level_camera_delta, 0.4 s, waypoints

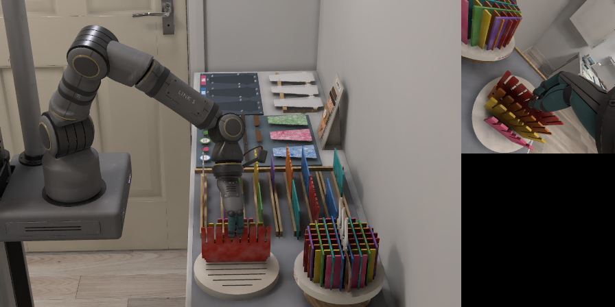R 8 897 1275, 2 100 5, 3 5 -100, 0, tips 13 33 105, 19 44 105, 3 44 104. Base. Camera 1811, 0 49 87, 100 0 0

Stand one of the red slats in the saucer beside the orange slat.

R501508500t501513495i499493497m500495497 B500500500
